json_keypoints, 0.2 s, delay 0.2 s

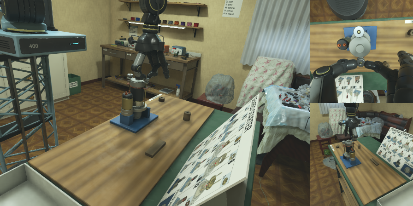R 590 115 221, 0 0 -100, 20 98 0, 16, tips 0 -22 158, 30 107 170, 0 17 160, -30 109 169. Base. Camera 913 -564 426, -35 86 -38, 91 41 10
{"arm": {"points": [590.2, 115.0, 341.0, 586.6, 97.2, 221.0, 594.0, 132.7, 221.0], "thumb": [0.0, -22.1, 157.9], "index": [30.3, 107.4, 169.9], "middle": [0.0, 17.3, 159.8], "ring": [-30.3, 109.2, 169.1]}, "base": [0.0, 0.0, 0.000]}

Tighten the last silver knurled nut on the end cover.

{"arm": {"points": [591.4, 114.4, 341.0, 582.5, 109.2, 221.0, 601.2, 119.9, 221.1], "thumb": [0.0, -17.4, 155.8], "index": [30.3, 99.4, 174.9], "middle": [0.0, 9.3, 156.7], "ring": [-30.3, 100.2, 173.8]}}
